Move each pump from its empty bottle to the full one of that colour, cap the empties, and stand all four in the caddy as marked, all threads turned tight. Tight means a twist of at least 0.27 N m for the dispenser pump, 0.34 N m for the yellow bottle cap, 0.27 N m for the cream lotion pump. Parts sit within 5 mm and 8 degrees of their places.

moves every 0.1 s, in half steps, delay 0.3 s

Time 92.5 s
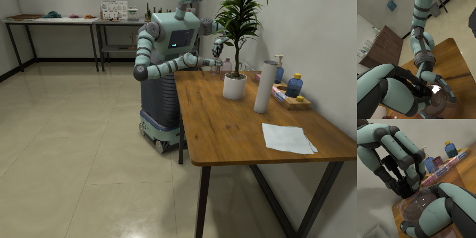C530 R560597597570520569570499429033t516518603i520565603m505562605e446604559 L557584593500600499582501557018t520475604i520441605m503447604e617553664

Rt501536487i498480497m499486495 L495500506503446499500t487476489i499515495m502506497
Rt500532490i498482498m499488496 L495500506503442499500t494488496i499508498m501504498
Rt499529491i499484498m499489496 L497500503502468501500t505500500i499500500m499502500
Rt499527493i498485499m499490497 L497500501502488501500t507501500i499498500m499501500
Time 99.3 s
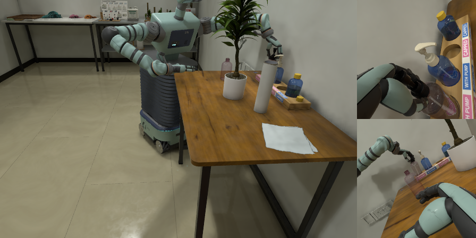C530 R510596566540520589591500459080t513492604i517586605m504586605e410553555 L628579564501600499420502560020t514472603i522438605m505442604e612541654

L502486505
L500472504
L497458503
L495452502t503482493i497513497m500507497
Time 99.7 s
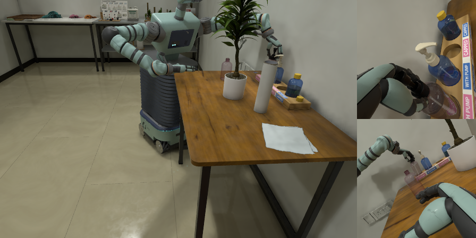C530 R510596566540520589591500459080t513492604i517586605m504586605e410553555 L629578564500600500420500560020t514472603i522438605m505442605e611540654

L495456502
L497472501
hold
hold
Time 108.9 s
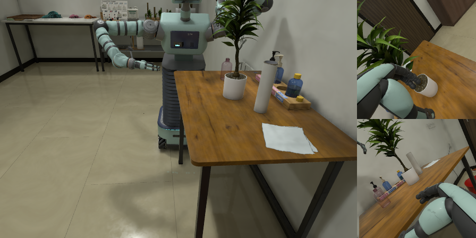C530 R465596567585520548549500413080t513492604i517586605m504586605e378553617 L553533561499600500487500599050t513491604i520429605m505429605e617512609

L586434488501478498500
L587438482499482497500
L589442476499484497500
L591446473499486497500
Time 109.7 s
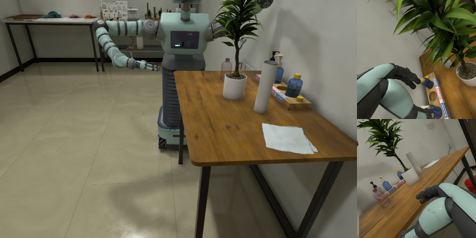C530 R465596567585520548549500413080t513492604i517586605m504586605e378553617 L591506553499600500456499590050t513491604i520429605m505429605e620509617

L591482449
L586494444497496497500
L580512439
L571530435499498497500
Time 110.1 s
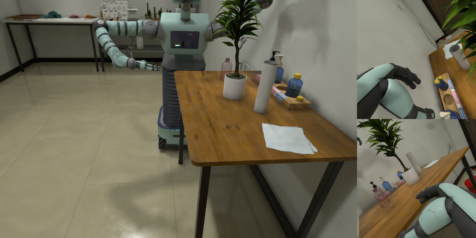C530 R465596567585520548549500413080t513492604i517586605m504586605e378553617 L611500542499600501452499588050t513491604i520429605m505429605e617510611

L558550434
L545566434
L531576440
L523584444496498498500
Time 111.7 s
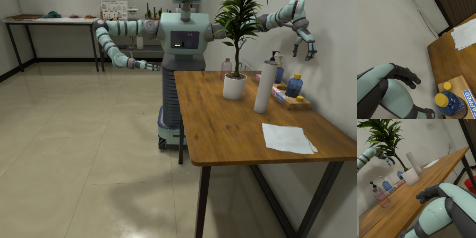C530 R465596567585520548549500413080t513492604i517586605m504586605e378553617 L635564500500600500450500586050t513491604i520429605m505429605e618539593

L504516500
hold
hold
hold
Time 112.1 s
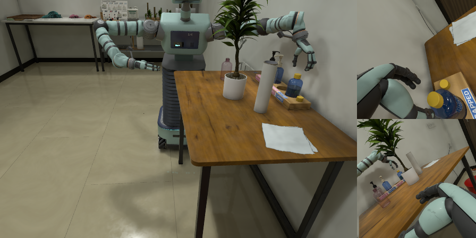C530 R465596567585520548549500413080t513492604i517586605m504586605e378553617 L637573498500600500450500586050t513491604i520429605m505429605e619543592

hold
hold
L497496503
L495496502
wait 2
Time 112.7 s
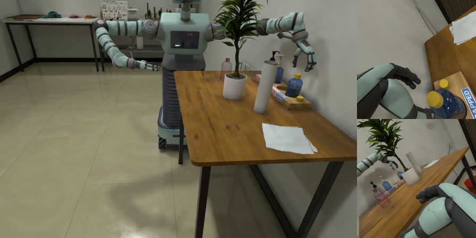C530 R465596567585520548549500413080t513492604i517586605m504586605e378553617 L636572498500600500450500586050t513491604i520429605m505429605e619542592

hold
L497512503e496502494
L495528502t500497500i500503500m500503500e499506497
L497528503t500496500i500505500m500505500
L498526504t500493500i500507500m500507500
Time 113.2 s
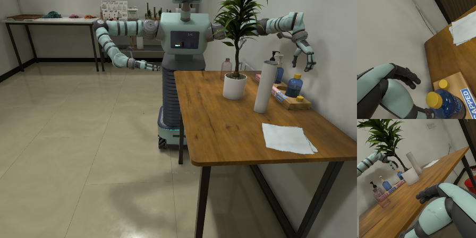C530 R465596567585520548549500413080t513492604i517586605m504586605e378553617 L636573498500600500450500586050t513491604i520429605m505429605e619542592

L498520504t500489500i500511500m500511500
L499512502t500489500i500512500m500512500
L499504502t500490500i500512500m500512500
L498500504t500491500i500505500m500505500
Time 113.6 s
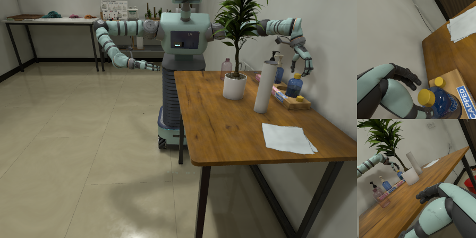C530 R465596567585520548549500413080t513492604i517586605m504586605e378553617 L636580498500600500450500586039t513486604i520435605m505435605e620544593

Lt500498499i499502499m500501499
Lt501489497i499505498m500504498
Lt502482494i498510497m500509496
L501494503t502480493i498511497m500510496
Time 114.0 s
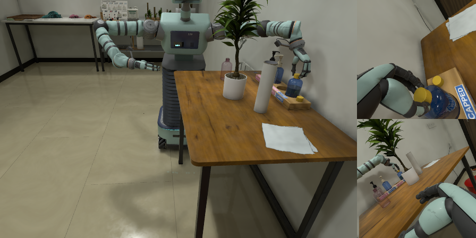C530 R465596567585520548549500413080t513492604i517586605m504586605e378553617 L635581498500600500450500586023t513479605i521444606m505444606e620545593

L498470504t502479493i498513496m500512495
L498442504m500511496
L496418509
L492404514
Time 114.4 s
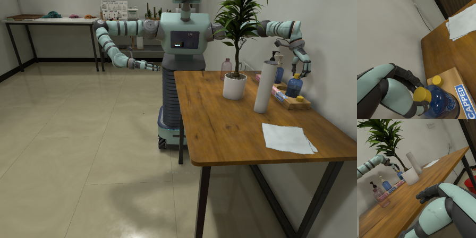C530 R465596567585520548549500413080t513492604i517586605m504586605e378553617 L636581498500600500450500586021t513478604i520444605m505444605e620544593

L489396524
L487394534500502500500
L486396542500504500500
L486398546
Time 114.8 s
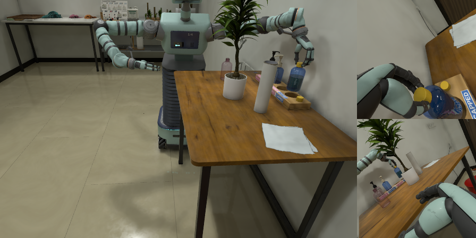C530 R465596567585520548549500413080t513492604i517586605m504586605e378553617 L635563500500600500450500586021t513478604i520445605m506445605e618537593

L487398549500502500500
L483400552
L482404555501504498500e491458516
L480404559
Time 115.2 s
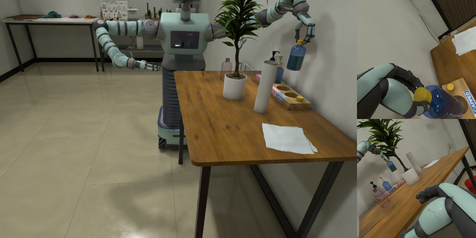C530 R465596567585520548549500413080t513492604i517586605m504586605e378553617 L632540509500600500452500587021t513478604i520445605m506445605e618528597

L476406564500504500500
L471412566502506501500
L465418568502506501500
L457424571500506500500
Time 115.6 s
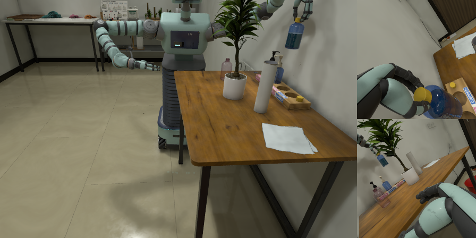C530 R465596567585520548549500413080t513492604i517586605m504586605e378553617 L628519521500600499454501589021t513478604i520445605m506445605e617519602

L446434572502508501500
L433446571502512501500
L421466565502514501500
L411484561502514501500
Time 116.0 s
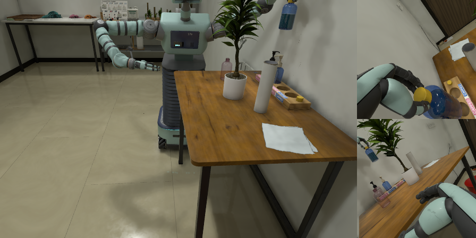C530 R465596567585520548549500413080t513492604i517586605m504586605e378553617 L620503535500600499458501591021t513478604i520445605m506445605e617513607

L406500554502514501500
L405512547501516503500
L402524542503516503500
L402532537504516502500
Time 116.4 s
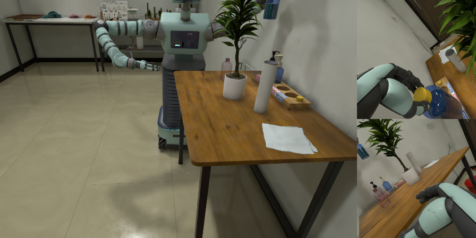C530 R465596567585520548549500413080t513492604i517586605m504586605e378553617 L602497549501600499468501595021t513478604i520445605m506445605e619509614

L402538533501518503500
L404544529501518503500
L405548526503518503500
L407552522503518503500
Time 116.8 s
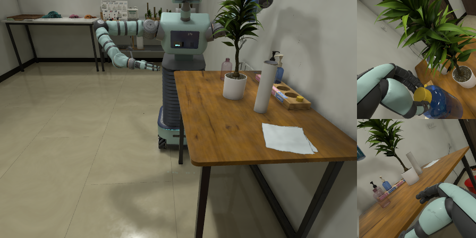C530 R465596567585520548549500413080t513492604i517586605m504586605e378553617 L581504558501600499479501598021t513478604i520445605m506445605e619509616

L410556521502518501500
L410558519501520503500
L412560516501522503500
L413564514501522503500
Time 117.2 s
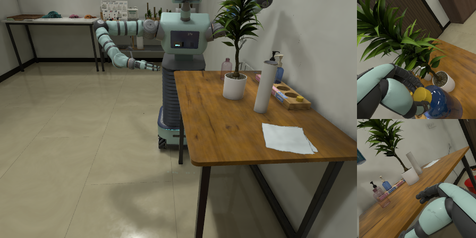C530 R465596567585520548549500413080t513492604i517586605m504586605e378553617 L560515563501600499493501600021t513478604i520445605m506445605e617509612

L416566513501522503500
L418568512501524503500
L421572511501526503500
L423576511501526503500
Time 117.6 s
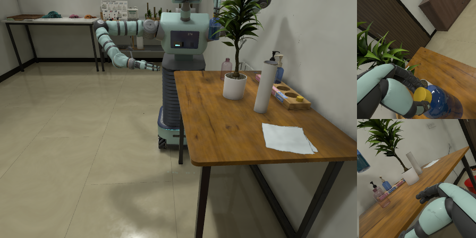C530 R465596567585520548549500413080t513492604i517586605m504586605e378553617 L541530566501600499508501600021t513478604i520445605m506445605e611509603

L426576513501526503500
L434572515502526501500
L442566518501524503500
L448560518501520503500e462544452
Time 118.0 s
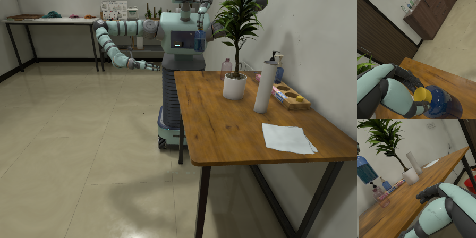C530 R465596567585520548549500413080t513492604i517586605m504586605e378553617 L523546568501600499527501596021t513478604i520445605m506445605e602514592

L456552520501518503500e468542459
L463542519501516503500
L472532518501512503500
L479524517500508500500
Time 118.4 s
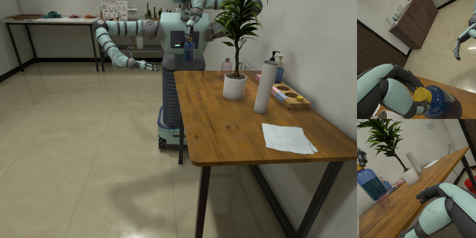C530 R465596567585520548549500413080t513492604i517586605m504586605e378553617 L510561571501600500543500590021t513478604i520445605m506445605e594521582

L489512510500504500500
L498502505
hold
hold
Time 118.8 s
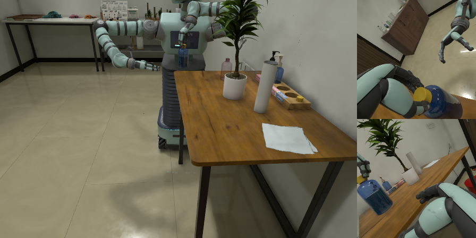C530 R465596567585520548549500413080t513492604i517586605m504586605e378553617 L504568574501600500550500587021t513478604i520445605m506445605e589524579

hold
hold
L504496502
hold
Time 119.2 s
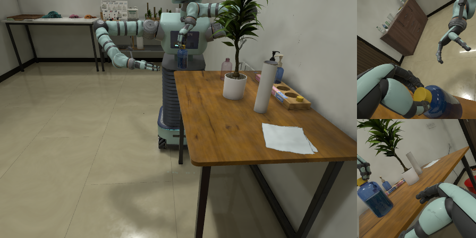C530 R465596567585520548549500413080t513492604i517586605m504586605e378553617 L504568574500600500550500587021t513478604i520445605m506445605e589524579

hold
Lt503479493i498511497m499511496
hold
hold
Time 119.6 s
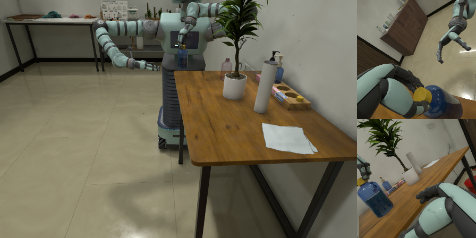C530 R465596567585520548549500413080t513492604i517586605m504586605e378553617 L504568574500600500550500587021t513478604i520445605m506445605e590524579

hold
hold
hold
B500499502
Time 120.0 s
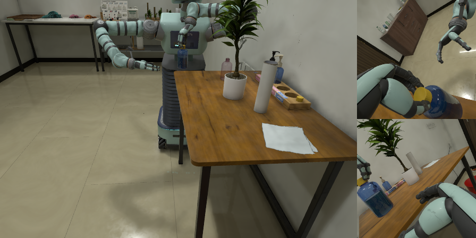C530 R465596567585520548549500413080t513492604i517586605m504586605e378553617 L504568574500600500550500587021t514478604i520444606m505445605e590524579

B499499505
B499498507
B499497509
B499496512
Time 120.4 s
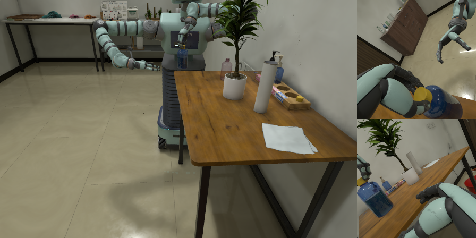C530 R465596566585520548549500413080t513492604i517586605m504586605e378553616 L505568574500600500550500587021t514478604i520444606m505445605e590524580

B499496514
Lt500479493m500510496 B499495515
B498495515
B498495516
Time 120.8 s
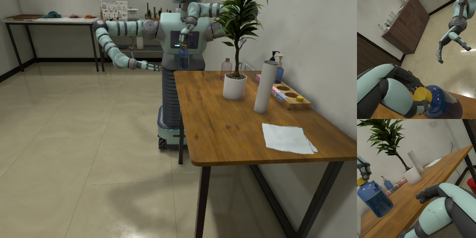C530 R467596566584520551552500415080t513492604i517586605m504586605e379553612 L507568575500600500547500588021t514478604i520444606m505445605e592524583

B498495517
B498495516
B499495515
B499495514
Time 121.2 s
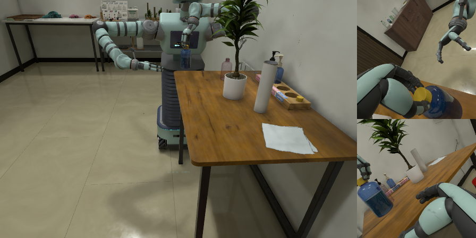C530 R471596565581520555556500417080t513492604i517586605m504586605e380553606 L510568576500600500542500591021t513478604i520444606m505445605e595524589

B499496513
B499497511
B499497509
B499498506
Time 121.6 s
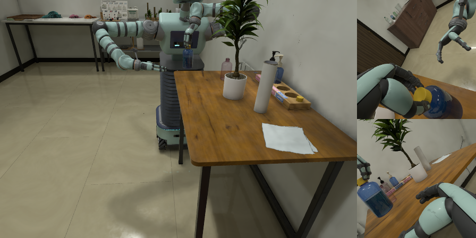C530 R474596564578520559560500420080t513492604i517586605m504586605e381553601 L512568576500600500538500592021t513478604i520444606m505445605e597524593

B499499504
hold
L503496503 B500499502
B500499503
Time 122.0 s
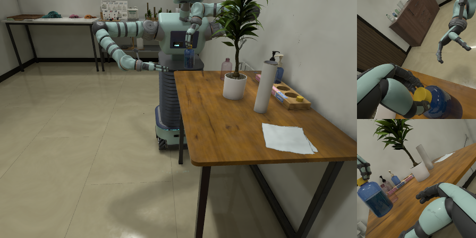C530 R476596563577520561562500422080t513492604i517586605m504586605e382553599 L514568577500600500536500593021t513478604i520444606m505445605e597524595

B500498506
B499497509
B499497511
B499496512
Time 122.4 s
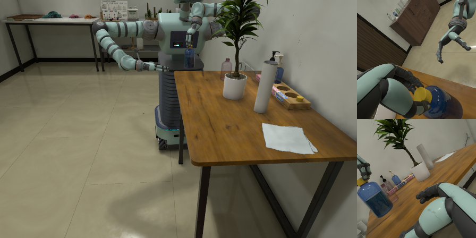C530 R477596563576520561563500422080t513492604i517586605m504586605e382553598 L515568577500600500535500594021t513478604i520444606m505445605e598524596

B498495514
B498495516
B499495516
B499495516
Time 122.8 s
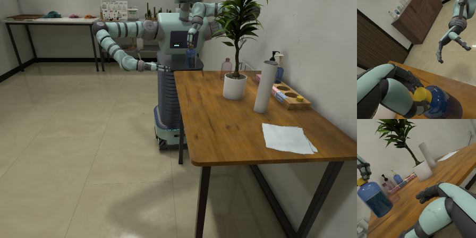C530 R479596563574520564565500424080t513492604i517586605m504586605e384553594 L517568578500600500532500595021t513478604i520444606m505445605e599524601

B498495516
B498495516
L500494504 B498496515
Lt500479493 B499496513
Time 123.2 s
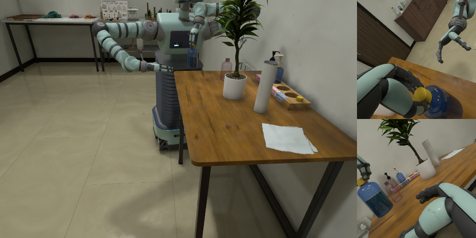C530 R483596562571520568569500428080t513492604i517586605m504586605e386553588 L520568579500600500527500596021t513478604i520444606m505445605e601524606

B499496511
B499497510
B499498508
B499498505
